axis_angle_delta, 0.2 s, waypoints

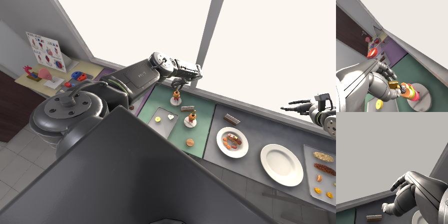R 592 -202 420, 24 51 -82, 91 -43 0, 21, tips 13 16 104, 13 63 105, 5 37 63, -9 34 55, -18 32 50. L 575 310 180, 0 0 -100, 29 -96 0, 22, tips 13 -22 105, 20 -56 105, 5 -56 105, -8 -33 55, -18 -33 50. Base. Head 37 62. Camera 107 38 818, 38 29 -88, 60 -80 0

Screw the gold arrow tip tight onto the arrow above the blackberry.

right position: 0.0 0.0 0.0; gripper: 2.1; thumb: 0.0 0.0 0.0; index: 0.0 0.0 0.0; middle: 0.0 0.0 0.0; ring: 0.0 0.0 0.0; little: 0.0 0.0 0.0
left position: -0.2 -0.1 0.0; rotation: 0.23 -0.23 -0.94 0.1; gripper: 1.4; thumb: 0.0 -0.5 0.0; index: 0.0 0.4 0.0; middle: 0.0 0.4 0.0; ring: 0.0 0.0 0.0; little: 0.0 0.0 0.0
